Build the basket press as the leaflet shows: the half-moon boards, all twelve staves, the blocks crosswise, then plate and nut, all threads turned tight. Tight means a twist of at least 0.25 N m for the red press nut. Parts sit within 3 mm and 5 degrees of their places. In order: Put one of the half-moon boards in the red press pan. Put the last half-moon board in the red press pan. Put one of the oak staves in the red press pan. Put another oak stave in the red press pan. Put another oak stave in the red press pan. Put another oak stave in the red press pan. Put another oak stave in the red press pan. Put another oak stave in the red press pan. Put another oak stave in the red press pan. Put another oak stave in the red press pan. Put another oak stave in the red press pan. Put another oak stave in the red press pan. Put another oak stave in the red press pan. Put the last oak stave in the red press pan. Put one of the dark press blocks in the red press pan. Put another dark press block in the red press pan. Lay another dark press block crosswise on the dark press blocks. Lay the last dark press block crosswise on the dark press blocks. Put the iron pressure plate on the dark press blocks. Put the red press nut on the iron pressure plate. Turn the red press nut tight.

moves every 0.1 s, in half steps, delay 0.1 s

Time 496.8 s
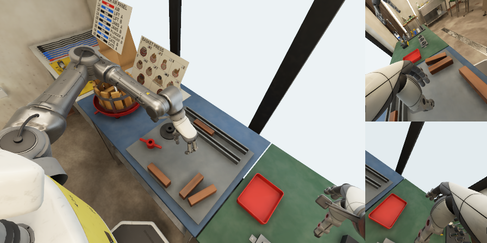C551 R593621276500600500572500569104t509490633i525612635m507613635r489613631e569576171 L506667348491600502425492565043t514479634i525420635m506420635r489457571e411597398

L558522408500524500500
L560522410500524500500
L559522410500526500500
L559522410500526502500
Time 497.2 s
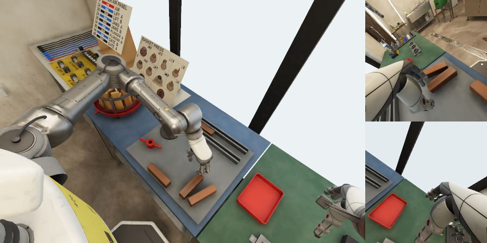C551 R593621276500600500572500569104t509490633i525612635m507613635r489613631e569575171 L518672331490599503436491576043t514479634i525420635m506420635r489457571e434603393

L557522410500524500500
L547518423500520500500
L536514440502516500500
L520506465
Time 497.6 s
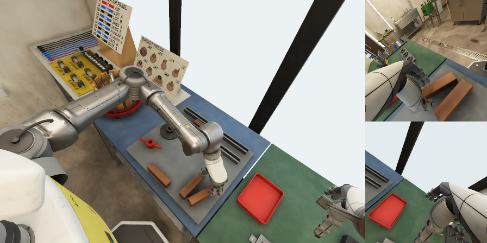C551 R594621276500600500572500569104t509490633i525612635m507613635r489613631e569575171 L530677313489599505451490586043t514479634i525420635m506420635r489457571e455608384

L505500488500504498500
Le502494500
hold
hold
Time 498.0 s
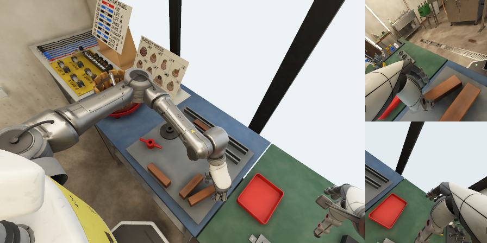C551 R593621276500600500572500570104t509490633i525612635m507613635r489613631e569575171 L533678309489599506455489588043t514479634i525420635m506420635r489457571e460608380

hold
hold
L496500500
hold
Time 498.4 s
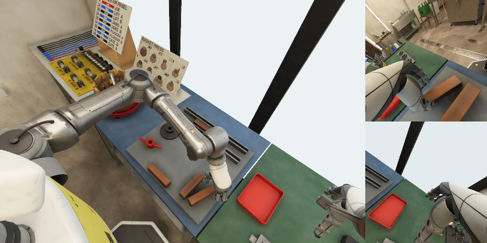C551 R593621276500600500572500570104t509490633i525612635m507613635r489613631e569575171 L533678309490599506454490588043t514479634i525420635m506420635r489457571e460608380

hold
L496498500
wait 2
L494518504500498500500t500498500i500503500m500503500
L494538506t501496500i500505500m500505500
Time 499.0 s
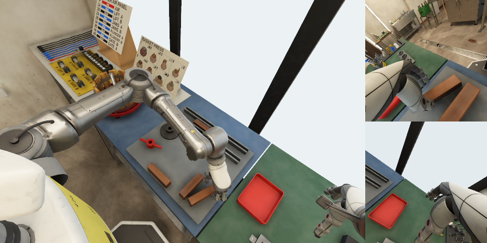C551 R593621276500600500572500570104t509490633i525612635m507613635r489613631e569575171 L533678309490599506454490588043t514479634i525420635m506420635r489457571e460608381

L494544504500498500500t501496500i500505500m500505500
L496538502t501496500i500505500m500505500
L496524500i500505500m500505500
L498508500500500498500t500497500i500505500m500505500
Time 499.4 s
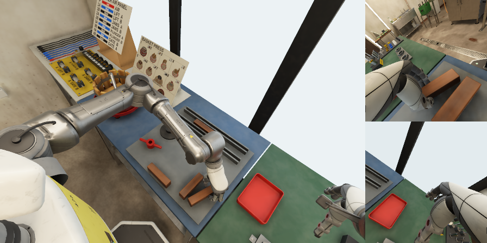C551 R593621276500600500572500570104t509490633i525612635m507613635r489613631e569575171 L532686310489599506453489588033t514475634i525425635m506425635r489457571e459614380

Lt500497501i500505500m500505500
Lt500501500i500501500m500505500
L496498500t501491498i499504499m500504498r500500499
Lt502479494i499509497m500508496r500500497
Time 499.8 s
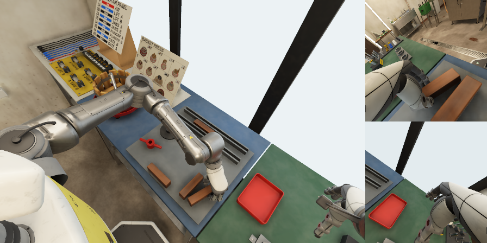C551 R593621276500600500572500570104t509490633i525612635m507613635r489613631e569575171 L532687310490599506453490588028t514474635i526430636m506430636r489457571e459615380

Lt503470490i498513495m500511494
Lt502473491r500500497
L498492500t502473491i498514495m499514494r500500497
L498470500t502473492r500500497
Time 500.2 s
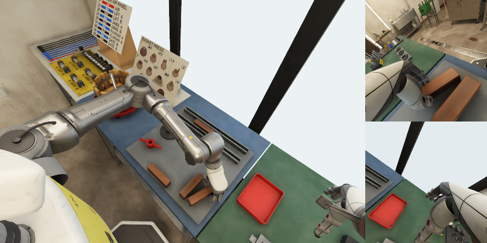C551 R593621276500600500572500570104t509490633i525612635m507613635r489613631e569575171 L532687310490599506453490588025t515471633i525430635m507431635r489456568e459615380

L496442500t502473492r500500497
L488416507500496500500t502473491r500499497
L477404519500492500500t502473491r500499497
L455422543500484500500t502473491r500499497e444448538
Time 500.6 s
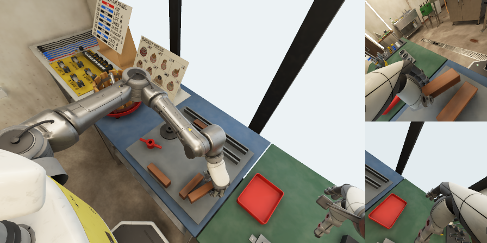C551 R594621276500600500572500570104t509490633i525612635m507613635r489613631e569575171 L531674311490599506451490587025t515471634i525430635m506431635r489456563e458608382

L434446562498476502500t502473491r500499498e415460547
L421464577498470502500t502473491e397466549
L419472579498468502500t502473491i498514496r500498499
L419474579498468502500t502473491
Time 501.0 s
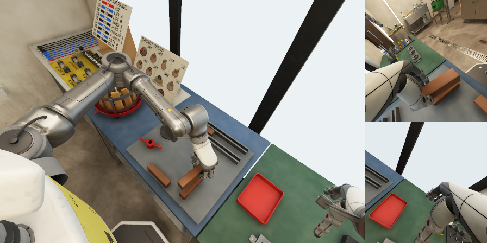C551 R593621276500600500572500570104t509490633i525612635m507613635r489613631e569575171 L520664322489599504439490579025t515471634i525430635m506431635r489455561e441599391

L419472579500468502500t502473491
L419474579500468502500t502473491
L417474579498468500500t502473491m500513495
L417476579498468500500t502473491e378464498
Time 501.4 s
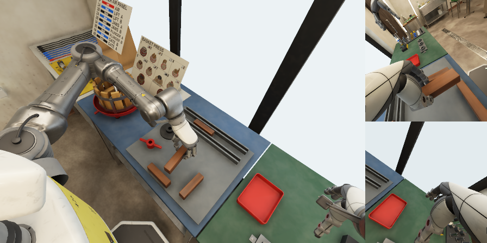C551 R593621276500600500572500570104t509490633i525612635m507613635r489613631e569576171 L501658340488599500421491560025t515471634i525430635m506431635r489453560e414594397

L417474581500468502500t502473491
L419474579500468502500t502473491
L421474579500468502500t502473491
L419474579498468502500t501473491
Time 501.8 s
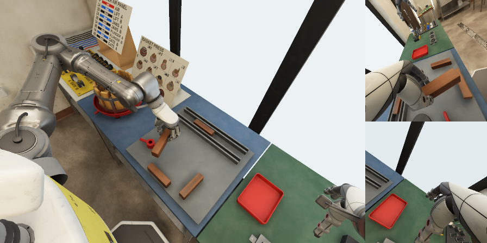C551 R593621276500600500572500570104t509490633i525612635m507613635r489613631e569576171 L484653357489599497409491540025t515471634i525430635m507431635r489453560e387586395

L419472579498470500500t501473491
L419474579500470500500t501473491
L419474579500468502500t501473491
L421472579500468502500t501473491
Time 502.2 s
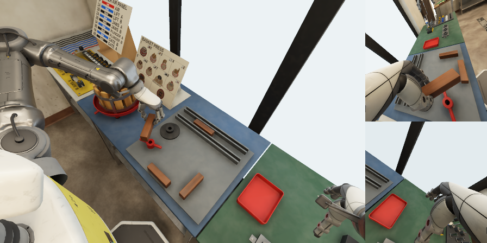C551 R593621276500600500572500570104t509490633i525612635m507613635r489613631e569576171 L470648372490599493403492521025t515471634i525430635m507431635r489453560e364578386

L421474577500468502500t501473491
L419474577500468500500t501473491
L419472577500468500500t501473491
L419472579500468500500t501473491
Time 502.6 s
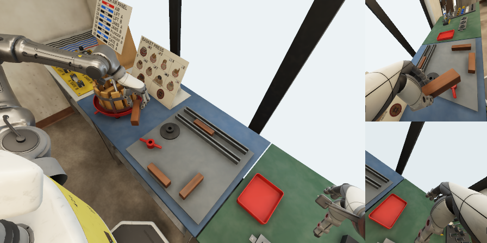C551 R593621276500600500572500570104t509490633i525612635m507613635r489613631e569576171 L453643389492599491400492497025t515471634i525430635m507431635r489453560e349571374

L421472577500470502500t501473491
L421472577500470502500t501473491i499514496
L421472577500468500500t501473491
L419474577500468500500t501473491
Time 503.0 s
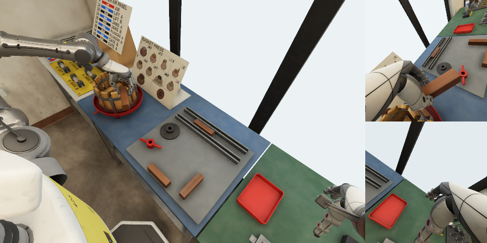C551 R593621276500600500572500570104t509490633i525612635m507613635r489613631e569576171 L434637408495599489404492472025t515471634i526430635m507431635r489453560e340566364

L419474577500468500500t501473491
L419474577500468500500t501473491
L419476577500468500500t501473491e489502491
L419484577500468502500t501473491
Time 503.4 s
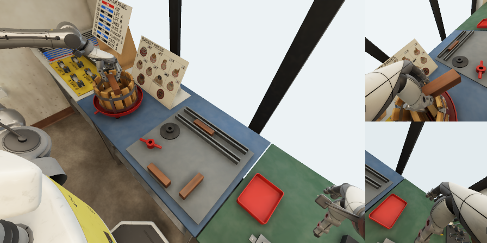C551 R593621276500600500572500570104t509490633i525612635m507613635r489613631e569576171 L420633422498599487412492453025t515471634i526431636m507431635r489453560e336563358

L419494577500468502500t501473491
L421514575500470500500t501473491
L430532567502472500500t501473491
L453546545502480502500t501473491
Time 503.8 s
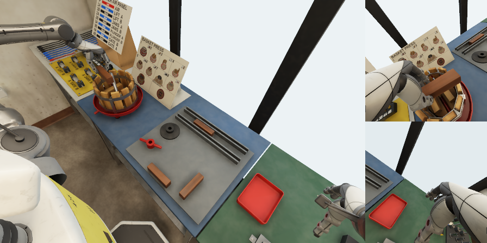C551 R593621276500600500572500570104t509490633i525612635m507613635r489613631e569575171 L401633441502599486427492432025t515471634i526431636m507431635r489453560e335564358

L475550522502490502500t501473491
L494534504t501473491
Lt501473491
L500498496t501473491
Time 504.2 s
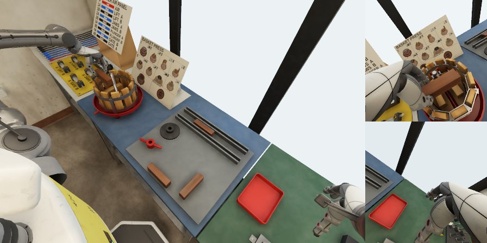C551 R593621276500600500572500570104t509490633i525612635m507613635r489613631e569575171 L396641446503599487432492427025t515471634i526431636m507431635r489453560e337565360

Lt501473491
L502500496t501473491
L509514491500498500500t502473491
L515532489500496500500t502473491
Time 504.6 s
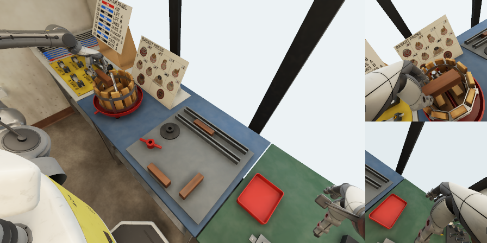C551 R593621276500600500572500570104t509490633i525612635m507613635r489613631e569575171 L396642445502599487432492427025t515471634i526431636m507430635r489453560e337565360

L511548491t502473491
L504558494t502473491
L500562496t502473491
L500560498t502473491
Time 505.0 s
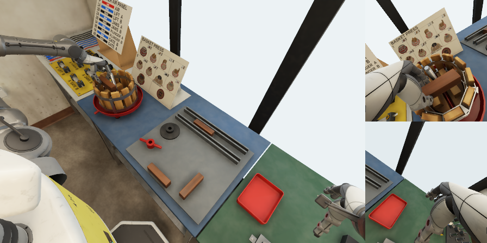C551 R593621276500600500572500570104t509490633i525612635m507613635r489613631e569575171 L398651444502599487433492426025t515471634i526431636m507430635r489453560e338566362

L500548498t502473491
L500534496t502473491
L500516496t502473491
Lt502473491
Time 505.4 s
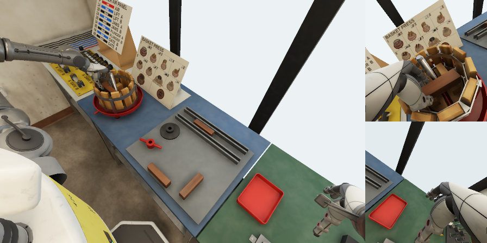C551 R593621276500600500572500570104t509490633i525612635m507613635r489613631e569575171 L398663444503599487433492426025t515471634i526431636m507430635r489453560e340568366

Lt502473491
Lt502473491
Lt502473491
Lt502473491
Lt502473491
L502496496t502473491
Lt502473491
Lt502473491
